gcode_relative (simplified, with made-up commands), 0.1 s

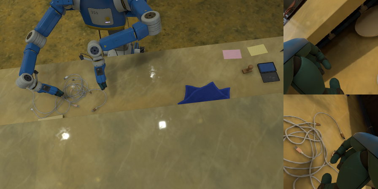R 661 -238 76, 0 0 -100, 15 99 -1, 14, tips 17 25 106, 18 66 108, 6 44 74. L 630 101 230, 0 1 -100, -96 -29 0, 13, tips 17 -26 106, 18 -65 107, 6 -44 74. Base. Camera 1065 407 1226, -36 -7 -93, -9 100 -5

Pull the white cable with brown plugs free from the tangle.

T1 G91 G1 X0.3 Y-0.1 Z-7.5 A0.0 B0.0 C0.0 S2.3
T1 M100 (thumb) 1.5 7.4 -3.0
T1 M100 (index) 2.0 -6.5 -3.8
T1 M100 (middle) 0.0 0.0 -1.8
T2 G91 G1 X8.3 Y-8.2 Z-19.5 A-0.4 B-0.1 C1.3 S13.5
